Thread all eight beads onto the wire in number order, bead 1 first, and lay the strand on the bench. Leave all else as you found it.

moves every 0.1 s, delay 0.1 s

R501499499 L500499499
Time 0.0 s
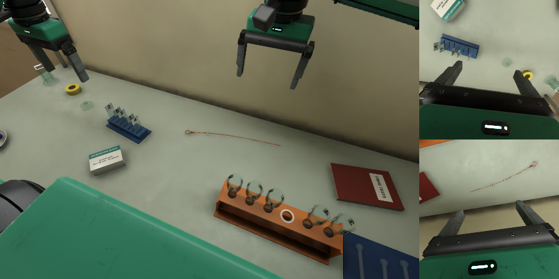C551 R529565348500600499408500540110e604521292 L404573367499600499408500540110e351558303 E523551

B499502500
B497506500
R499499498 L500499498 B495512500
B492519500
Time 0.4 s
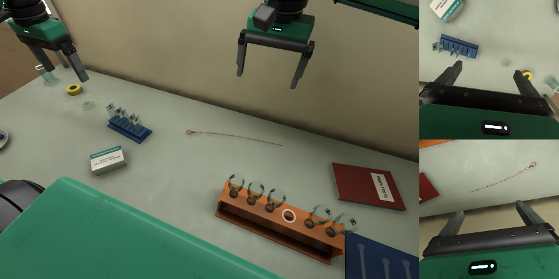C551 R529565348500600499408500540110e603521293 L403573367499600499408500540110e351558303 E523551

B489525500
B486531500
B484536500
B482541500
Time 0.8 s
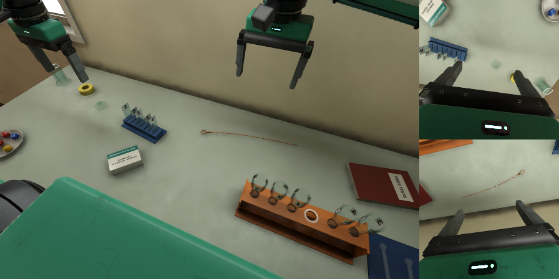C551 R529565348500600499408500540110e603521293 L403573367499600499408500540110e350558303 E523551

B480546500
B477551500
B476555500
B475558500
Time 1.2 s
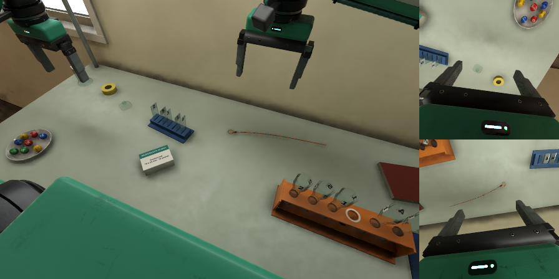C551 R529565348500600499408500540110e606521293 L403573367499600499408500540110e354558302 E523551

B473560500
B472563500
B472565500
B471566500
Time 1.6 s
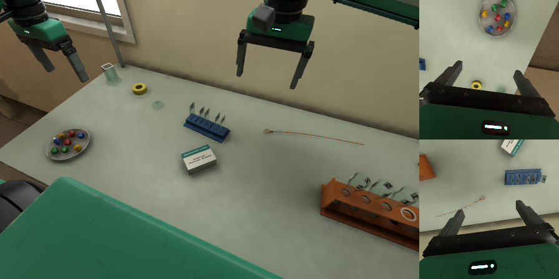C551 R529565348500600499408500540110e603521293 L403573367499600499408500540110e350558303 E523551

B471566500
B471565500
B471565500
B472564500
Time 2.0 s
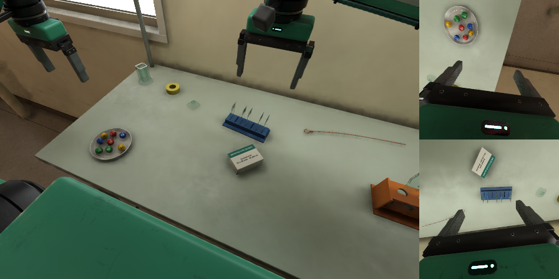C551 R529565348500600499408500540110e603521292 L404573367499600499408500540110e351558303 E523551

B473562500
B474558500
B475555500
B477552500
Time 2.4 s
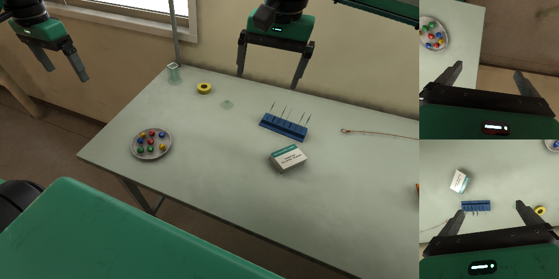C551 R529565348500600499408500540110e607521292 L404573367500600499408500540110e354558303 E523551

B479548500
B481544500
B483539500
B485533500
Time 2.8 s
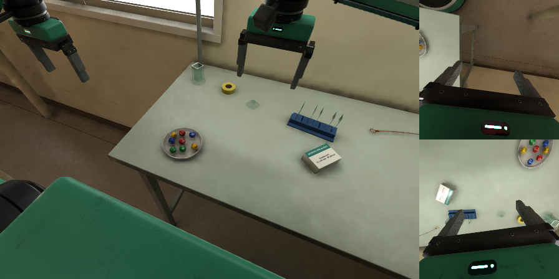C551 R530565348500600499408500540110e606521292 L404573367500600499408500540110e354558303 E523551

B488527500
B491521500
B493515500
B496509500
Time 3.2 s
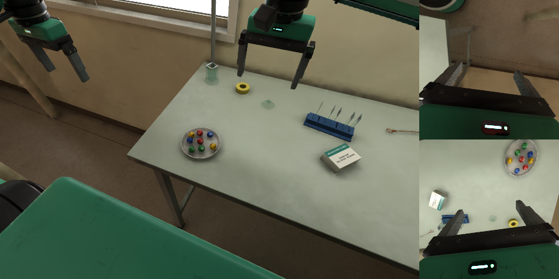C551 R530565348500600499408500540110e604522292 L404573367499600499408500540110e351558303 E523551

hold
hold
hold
E488491
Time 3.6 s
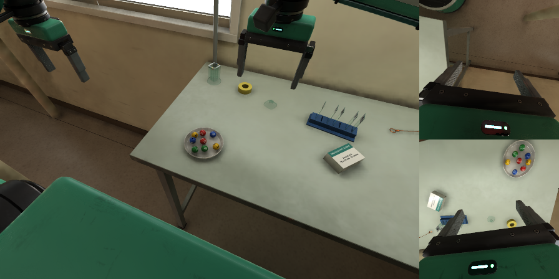C551 R529565348500600499408500540110e603521292 L404573367499600499408500540110e350558303 E523551

E462473
E434453
E419441
E426446
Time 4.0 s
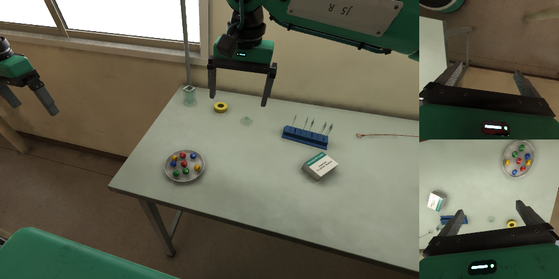C542 R503568350500600499402500519110e588524312 L376576341500600499402500519110e339561267 E510542

E451465
hold
hold
hold
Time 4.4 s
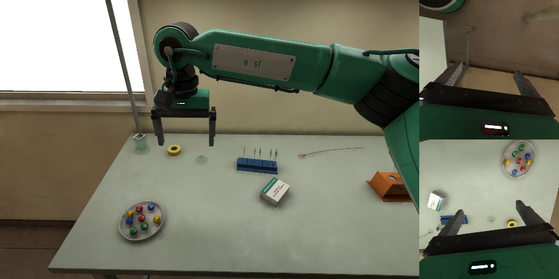C535 R483571348500600499400500502110e573527325 L360579318500600499400500502110e335564238 E501535

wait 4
L501499500
L501499502502501501500
L501500504503501502500
L502501507504502503500
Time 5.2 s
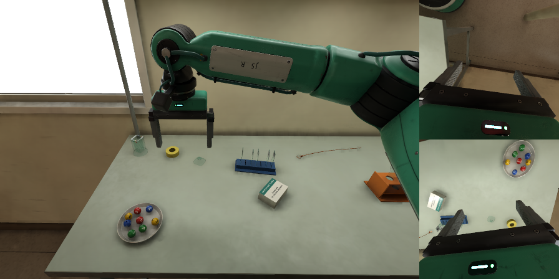C535 R483571348500600499400500502110e572527325 L359579318499600501400499503110e335564238 E501535

L502502510506503504500
L502502513508503504500
L502501516509504505500
L502500518510506507500
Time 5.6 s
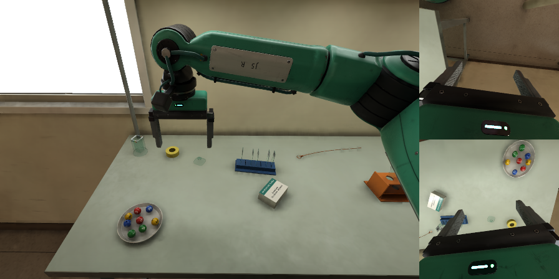C535 R483571348500600499400500502110e572527325 L360580324494599510400493506110e335563238 E501535

L503500521511507508500
Re498502501 L505499523513508508500e500502503
L506497525514510509500e501503503
L507494528516513511500e501501503
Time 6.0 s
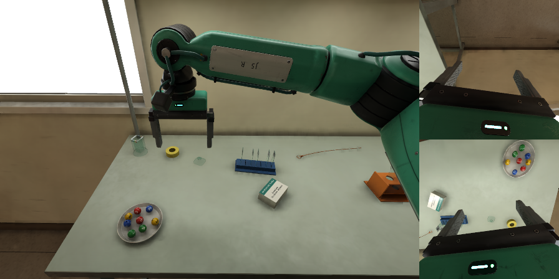C535 R483571348500600499400500502110e572527325 L361581334484595528403480515110e335563239 E501535

L509493529516516512500e501500502
Re498501501 L512490529516519513500e500502502
L515487530517522515500e501503503
L519484530517525517500e501503504
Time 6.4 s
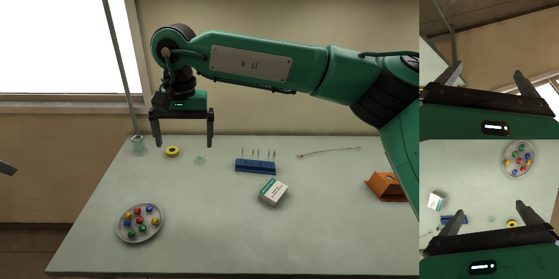C535 R483571348500600499400500502110e572527325 L365577347479581554415457531110e335563240 E501535

L524482529517528519500e501504504
L528479528518530522500e501503503
L533477526518532525500e501505505
L537476523519533528500e501509506
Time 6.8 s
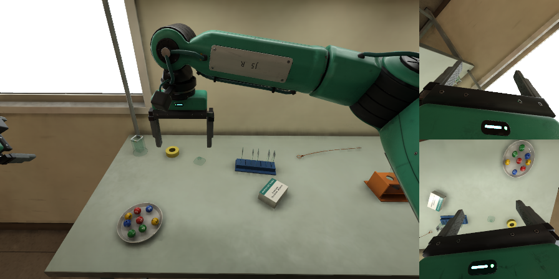C535 R483571348500600499400500502110e572528326 L376570360486558580451426546110e335565242 E501535

L541474518520533530500e501510506
L544474513521531532500e500507505
L548472508524530534500e501505507
L553472502526530535500e500506506
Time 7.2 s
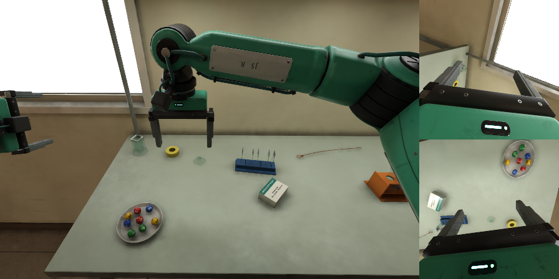C535 R483571348500600499400500502110e572527325 L393559368509530595512405529110e335567244 E501535

L556473495528529536500e501505508
L558474488532527537500e501504508
L560475481535526536500e500504508
L562476472538526535500e502503511
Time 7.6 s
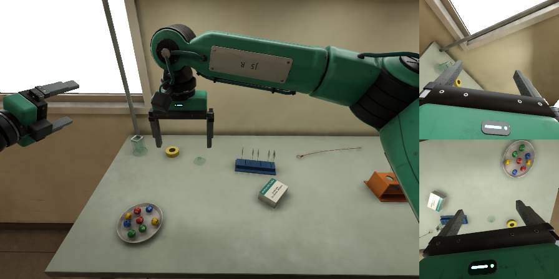C535 R483571348500600499400500502110e572527325 L414549367536505593558421481110e336568246 E501535

L561477465541525532500e502503512
L558480460541524527500
L555483455540523523500
L551488452539523520500
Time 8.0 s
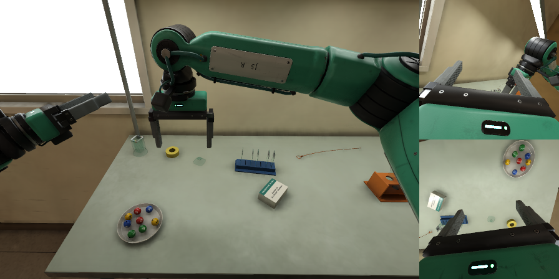C535 R482571348500600499400500502110e572527325 L440540353571481568566482427110e337569252 E501535

L547494451536524518500e504500522
L542501451533524518500e505495523
L537509452531524518500e506494524
L531518454528524519500e507494525
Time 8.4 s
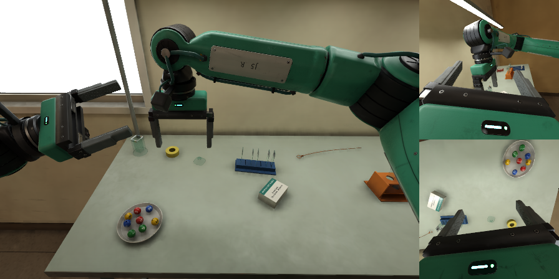C535 R482571348500600499400500502110e572527325 L463538330596480522529548417110e339568263 E501535

L525525458526523521500e506493524
L518531463525522522500e509490525
L511536468524521523500e508486522
L504539475523520524500e507483521
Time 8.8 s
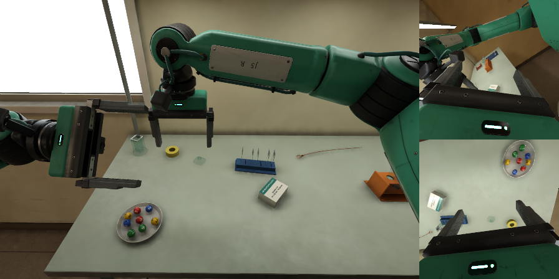C535 R482570348500600499400500502110e572527325 L472549312599510486484579441110e342563272 E501535

L498540481522518525500e509484520
L492539488520516525500e508483517
L486537495518515525500e508482516
L482533500517513525500e509481515
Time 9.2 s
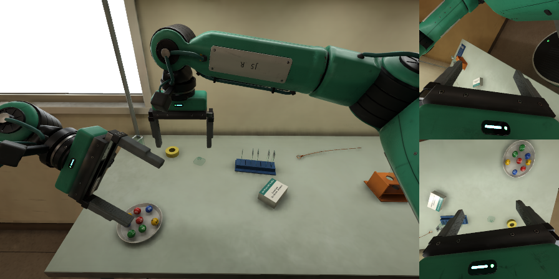C535 R482571348500600499400500502110e572527325 L470567306581551472443579477110e345556279 E501535

L479529504516511525500e509479513
L476524508515510524500e508480511
L474519511513509523500e507480509
L474514512512507522500e507481508
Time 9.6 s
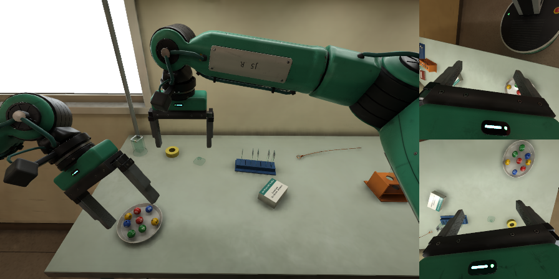C535 R482571348500600499400500502110e572527325 L462579308556579475419559503110e348549282 E501535

L474510512511505521500e506483506
L476506512510504519500e506484505
L477503512509504517500e506485504
L480500511508503515500e505488504
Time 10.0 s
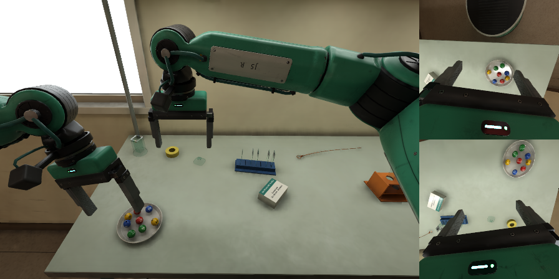C535 R482571348500600499400500502110e572527325 L449584315524596488405526519110e351540285 E501535

L482499510507502513500e505489503
L485498508505501511500e504489502
L488497506504501509500e504491502
L491497504504501507500
